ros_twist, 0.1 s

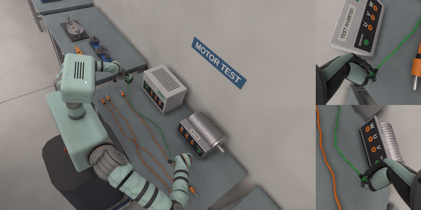R 466 -327 72, 10 -24 -97, 89 46 -2, 9, tips 12 25 105, 19 47 106, 3 48 105. L 479 434 71, 13 23 -96, -88 47 0, 9, tips 12 -26 104, 19 -48 105, 4 -48 105. Base. Camera -57 -539 1208, 42 46 -78, 83 -55 12

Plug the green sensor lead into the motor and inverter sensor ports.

right_twist: {linear: {x: 0.018, y: 0.015, z: 0.041}, angular: {x: -0.10, y: 0.09, z: 0.69}}
right_gripper: {position: 0.000}
right_thumb: {thumb_x: 0.000, thumb_y: 0.000, thumb_z: 0.000}
right_index: {index_x: 0.000, index_y: 0.000, index_z: 0.000}
right_middle: {middle_x: 0.000, middle_y: 0.000, middle_z: 0.000}
left_twist: {linear: {x: 0.014, y: -0.075, z: 0.045}, angular: {x: 0.07, y: 0.05, z: -0.67}}
left_gripper: {position: 0.000}
left_thumb: {thumb_x: -0.001, thumb_y: -0.021, thumb_z: -0.010}
left_index: {index_x: 0.002, index_y: 0.011, index_z: -0.009}
left_middle: {middle_x: 0.000, middle_y: 0.000, middle_z: 0.000}
cmd_vel: {linear: {x: 0.000, y: 0.000}, angular: {z: 0.00}}
